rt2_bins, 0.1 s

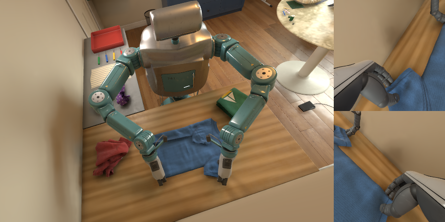R 685 -151 16, 0 0 -100, 98 21 0, 25, tips 14 26 124, 21 67 125, 4 66 125. L 708 123 15, 0 0 -100, -97 23 0, 30, tips 15 -24 124, 21 -70 125, 4 -69 125. Base. Camera 859 -45 818, -55 -5 -83, 8 99 -12

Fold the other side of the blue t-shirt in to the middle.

0 127 128 128 128 128 128 207 128 128 128 128 128 128 128 127 128 127 128 128 128 128 128 193 128 128 128 128 129 128 128 129 128 128 128 128
